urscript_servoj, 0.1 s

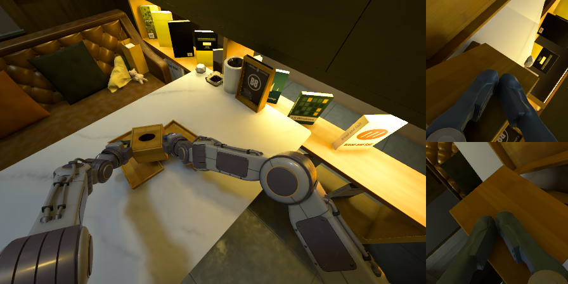R joints 111 -2 42 67 14 13 -105, 617 25 867, 79 37 -49, -55 9 -83, 0. L joints 119 -12 -23 70 -32 11 -79, 638 164 868, 78 -29 -56, 56 -9 82, 0. Torso joints 339. Base. Camera 227 -23 1370, 53 -18 -83, -33 -94 0
servoj([1.9342, -0.0362, 0.7375, 1.1645, 0.2433, 0.2228, -1.8266]) # right
rq_move(255) # right
servoj([2.0705, -0.2048, -0.4071, 1.2242, -0.5662, 0.1960, -1.3776]) # left
rq_move(255) # left
set_torso([0.339])
set_base([0.000, 0.000, 0.0000])

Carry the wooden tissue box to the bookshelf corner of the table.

servoj([1.9284, -0.0459, 0.7424, 1.1506, 0.2355, 0.2158, -1.8273]) # right
servoj([2.0696, -0.2109, -0.3994, 1.2200, -0.5720, 0.1972, -1.3759]) # left
set_base([0.004, -0.059, -0.0428])
